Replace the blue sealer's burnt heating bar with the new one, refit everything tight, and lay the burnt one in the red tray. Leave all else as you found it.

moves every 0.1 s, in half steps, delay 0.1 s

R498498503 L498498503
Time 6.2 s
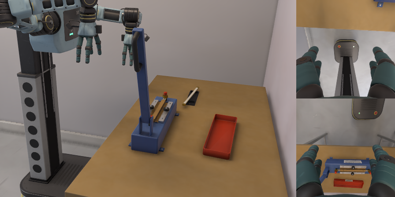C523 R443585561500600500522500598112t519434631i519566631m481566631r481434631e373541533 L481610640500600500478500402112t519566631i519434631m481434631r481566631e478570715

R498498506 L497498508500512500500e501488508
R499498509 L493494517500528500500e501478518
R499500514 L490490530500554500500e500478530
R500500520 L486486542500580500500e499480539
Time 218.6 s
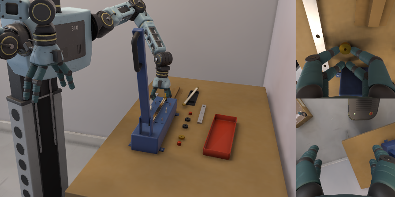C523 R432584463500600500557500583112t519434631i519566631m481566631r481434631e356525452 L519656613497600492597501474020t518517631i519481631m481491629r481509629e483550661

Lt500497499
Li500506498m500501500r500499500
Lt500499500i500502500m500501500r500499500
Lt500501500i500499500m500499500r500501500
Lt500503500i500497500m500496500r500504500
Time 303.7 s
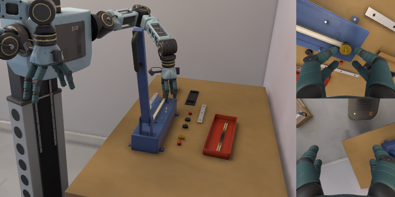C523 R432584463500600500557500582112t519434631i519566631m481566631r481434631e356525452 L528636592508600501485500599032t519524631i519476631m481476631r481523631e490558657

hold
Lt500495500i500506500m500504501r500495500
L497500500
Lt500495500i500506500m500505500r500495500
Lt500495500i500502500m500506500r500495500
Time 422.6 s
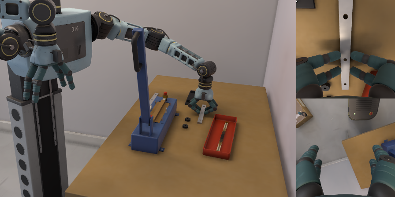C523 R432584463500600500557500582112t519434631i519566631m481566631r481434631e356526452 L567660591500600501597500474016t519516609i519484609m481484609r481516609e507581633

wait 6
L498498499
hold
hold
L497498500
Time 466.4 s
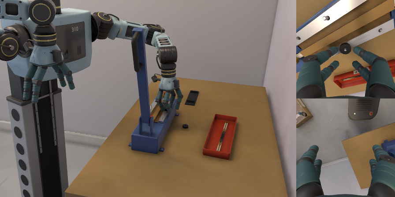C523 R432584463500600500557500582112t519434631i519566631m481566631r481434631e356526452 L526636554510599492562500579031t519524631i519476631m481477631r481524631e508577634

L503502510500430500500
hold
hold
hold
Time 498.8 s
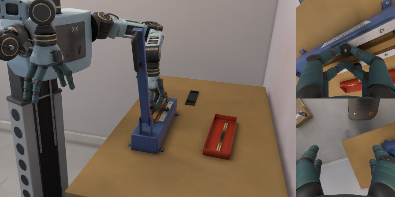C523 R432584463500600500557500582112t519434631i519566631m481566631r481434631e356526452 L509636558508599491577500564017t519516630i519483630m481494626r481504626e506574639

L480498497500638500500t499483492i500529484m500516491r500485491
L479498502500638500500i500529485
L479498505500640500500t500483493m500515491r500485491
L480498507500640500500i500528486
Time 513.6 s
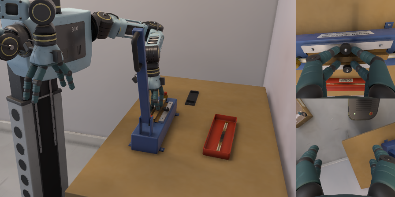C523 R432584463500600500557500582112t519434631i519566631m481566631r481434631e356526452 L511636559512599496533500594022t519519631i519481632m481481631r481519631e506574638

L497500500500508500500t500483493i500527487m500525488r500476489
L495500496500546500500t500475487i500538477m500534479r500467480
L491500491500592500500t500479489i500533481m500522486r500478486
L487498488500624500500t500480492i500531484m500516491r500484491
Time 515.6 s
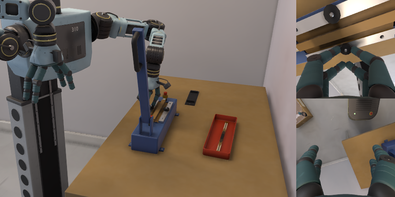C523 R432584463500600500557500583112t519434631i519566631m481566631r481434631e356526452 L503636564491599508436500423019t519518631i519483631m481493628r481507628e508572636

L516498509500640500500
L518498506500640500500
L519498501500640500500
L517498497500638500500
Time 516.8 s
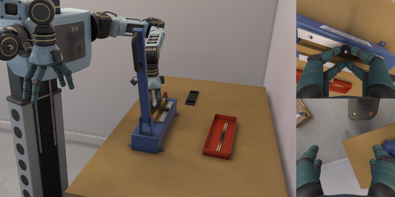C523 R432584463500600500557500582112t519434631i519566631m481566631r481434631e356526452 L510636561512599502490500600018t520517631i519483631m481493628r481507628e508570636

L506500502
Lt498492498i500512496m500500499r500500499
Lt499495498i500508497m500499500r500501500
L504496501t500498499i500503499
L505494504500492500500t500501500i500499500
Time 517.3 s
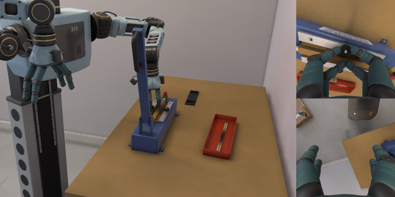C523 R432584463500600500557500582112t519434631i519566631m481566631r481434631e356526452 L510636561512599500497500600019t520518631i519483632m481493628r481508628e508570637

L503494510500452500500t500503500i500497500m500497500r500503500
L497496515500406500500t500505500i500496500m500495501r500505501
L491498519500374500500t499507500i500494499m500488502r500511502
L487498518500362500500t499503500m500488502r500511502
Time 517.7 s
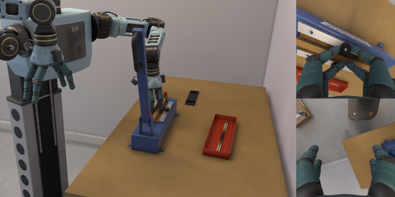C523 R432584463500600500557500582112t519434631i519566631m481566631r481434631e356526452 L511636562511599503473500596026t520521631i519479632m481490628r481510628e508570636

L484498515500360500500t499500500i500498499m500490502r500510502e504504491
L482498511500360500500t499499500m500493502e504502491
L481500509500360500500m500496501r500504501e503500492
L479500505500360500500
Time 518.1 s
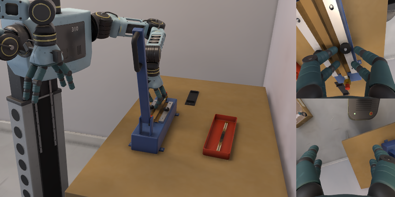C523 R432584463500600500557500582112t519434631i519566631m481566631r481434631e356526452 L508635565505599511410500544032t519524631i519476631m481479630r481521630e508571635

L480500500500358500500
L478500496500358500500
L481500491500358500500
L483500490500360500500
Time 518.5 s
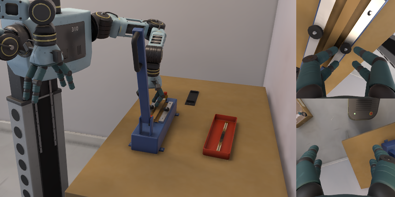C523 R432584463500600500557500582112t519434631i519566631m481566631r481434631e356526452 L505635565496599511408500461032t519524631i519476631m481477631r481523631e508572635

L488498486500360500500
L489500485500360500500
L494502481500360500500
L496506482500366500500e496498509
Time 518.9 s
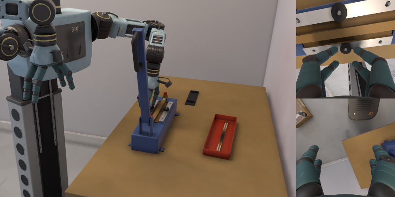C523 R432584463500600500557500582112t519434631i519566631m481566631r481434631e356526452 L502635562489599504469500405032t519524631i519476631m481477631r481523631e507573636

L499504487500406500500e498496506
L499502494498452499500
hold
hold
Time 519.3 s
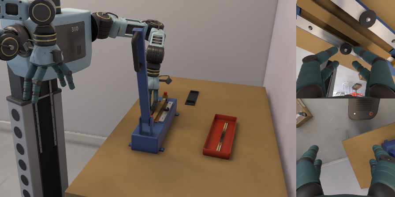C523 R432584463500600500557500582112t519434631i519566631m481566631r481434631e356526452 L502636560488599497530500405032t519524631i519476631m481477631r481523631e507572637

hold
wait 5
L500500500t500494500i500510500m500505500r500496500
hold
Lt500494500i500504500r500496500
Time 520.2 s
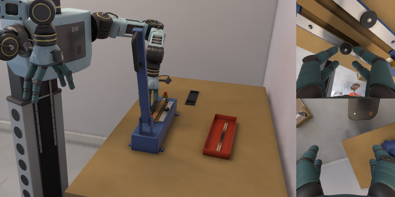C523 R432584463500600500557500582112t519434631i519566631m481566631r481434631e356526452 L502636560489599496531500405029t519523631i519478631m481477631r481523631e507572638

Li500499500m500505500r500496500
Lt500500499m500505500r500496500
L499498502500506500500r500496500
L497498508500540500500t500495499i500508498m500504499r500496499
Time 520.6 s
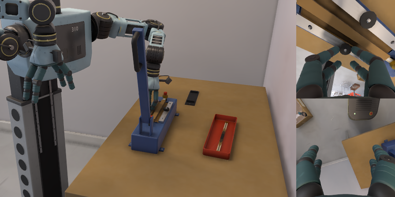C523 R432584463500600500557500582112t519434631i519566631m481566631r481434631e356526452 L502637559489599496531500405024t519519631i519479631m481483631r481518631e507572637

L498498513500580500500t500488496i500517494m500512495r500488495
L500500517500610500500t500483494i500525490m500520491r500481491
L501500518500620500500t500483493i500525489m500518491r500482491
L504498518500622500500t499483494i500525489
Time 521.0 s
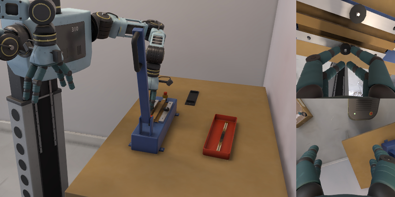C523 R432584463500600500557500582112t519434631i519566631m481566631r481434631e356526452 L502637561488599501493500400018t519516630i519482631m481494627r481507627e507573637

L508498516500622500500
L511498515500622500500e507492488
L511500513501618498500
L503500512503584500500t498485494i501522490m500510495r500490495
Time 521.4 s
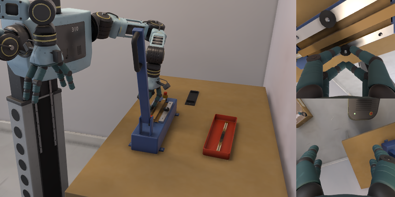C523 R432584462500600500557500582112t519434631i519566631m481566631r481434631e356526452 L504636563492599508428500431016t520515631i519483631m481495627r481506627e508573635

Lt498486495i501520491m500508496r500491496
L494500515502514501500t498489495i501518492m500507496r500493497
L494500515t498491497i501515494m500505498r500495498
Lt498493497i500513495m500502499r500497499
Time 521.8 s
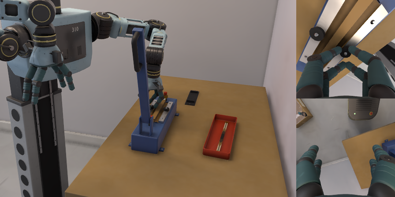C523 R432585462500600500557500582112t519434631i519566631m481566631r481434631e356526452 L505636563496599511408500461013t521513630i519484631m481495627r481507627e509572634

L498498506500500500500i500512495m500501499r500498499
Lt498493497m500502499
hold
hold
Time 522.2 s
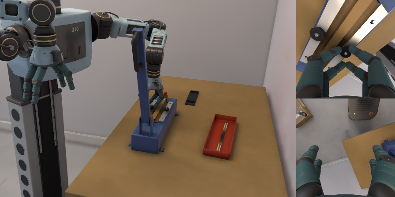C523 R432584462500600500556500583112t519434631i519566631m481566631r481434631e356526452 L506636563496599511408500461013t521514630i519484631m481494627r481507627e509572634

L498500503500500500500
hold
hold
L498498506i500510496
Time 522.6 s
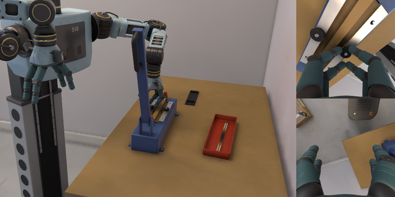C523 R432584462500600500556500583112t519434631i519566631m481566631r481434631e356526452 L506636563496599511408500461012t520513630i519485630m481494627r481507627e509572633

L499500502
hold
hold
hold
hold
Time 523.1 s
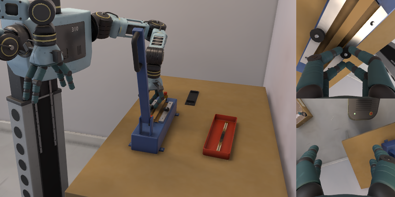C523 R432584463500600500557500583112t519434631i519566631m481566631r481434631e356526452 L506637563496599511408500461011t520513630i519486630m481494627r481507627e509572633

Lt499497499i500505499m500501500r500499500
Lt500499500i500501500m500501500r500499500
Lt500502500i500498500m500498500r500502500
Lt500504500i500496500m500496500r500504500
Lt500510500i500490500m500488501r500511501
Lt499525500i500474500m500474503r500525503
Lt499523500i500469500m500475503r500524503
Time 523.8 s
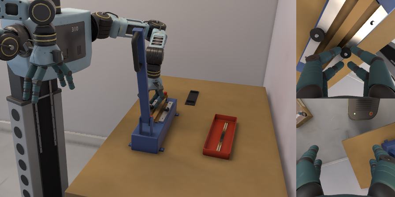C523 R432584463500600500557500583112t519434631i519566631m481566631r481434631e356526452 L506636563496599511408500461023t520521630i519482629m481486629r481514628e509572633

Lt499513501i500468500m500481502r500519502
Li500467500
Lt500499500i500467499m500495500r500505500
Lt500499500i500480498
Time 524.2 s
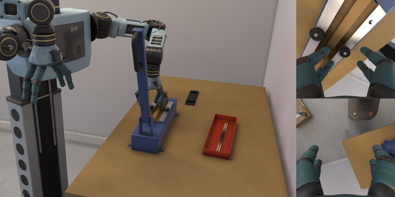C523 R432584462500600500557500583112t519434631i519566631m481566631r481434631e356526452 L505636563496599511408501461068t519539631i519454630m481464631r481536631e509572633

Li500506501
Li500516502r500501500
Li500517502
L498494503i500512501
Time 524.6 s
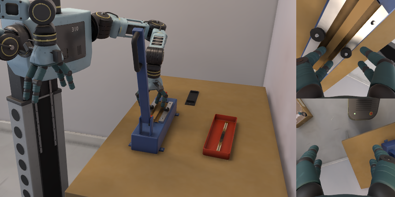C523 R432584463500600500557500582112t519434631i519566631m481566631r481434631e356526452 L506637563496599511408501461069t519538631i519452630m481463631r481537631e509572633

L494486508i500511501
L493470510i500511501
L494452508i500507500
L497434510497500500500i500501500
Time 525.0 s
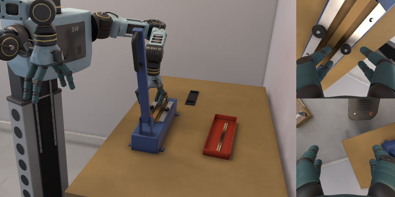C523 R432584463500600500557500582112t519434631i519566631m481566631r481434631e356526452 L505633564496599511408500461058t519538631i519463631m481463631r481538631e509571634

L497418520494500498500i500498500
L495406531490500497500
L492398541488500496500
L492402541488500496500
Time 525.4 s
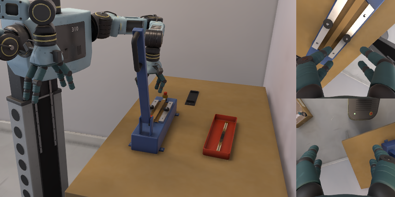C523 R432584463500600500557500582112t519434631i519566631m481566631r481434631e356526452 L505619567497600506408500461059t519538631i519463631m481463631r481538631e506567639

L493416537491500496500
L494440525
L497466515498500499500
hold
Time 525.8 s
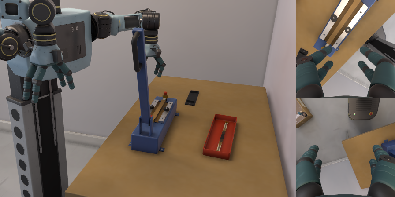C523 R432584463500600500557500582112t519434631i519566631m481566631r481434631e356526452 L504606573500600501408500461059t519538631i519463631m481463631r481538631e500562648

hold
hold
hold
hold
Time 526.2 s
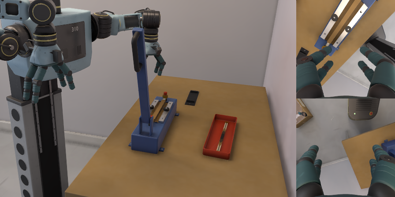C523 R432584463500600500557500582112t519434631i519566631m481566631r481434631e356526452 L504604573500600501408500461059t519538631i519463631m481463631r481538631e499561649

hold
hold
hold
hold
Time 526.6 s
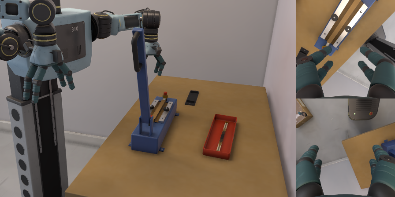C523 R432584463500600500557500582112t519434631i519566631m481566631r481434631e356526452 L504604573500600501408500461059t519538631i519463631m481463631r481538631e499561648

hold
hold
hold
hold
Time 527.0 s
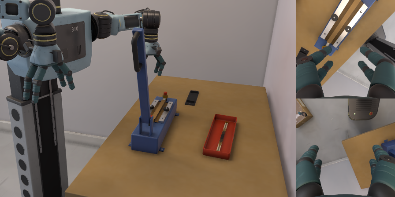C523 R432584463500600500557500582112t519434631i519566631m481566631r481434631e356526452 L504604573500600501408500461059t519538631i519463631m481463631r481538631e499561648

done
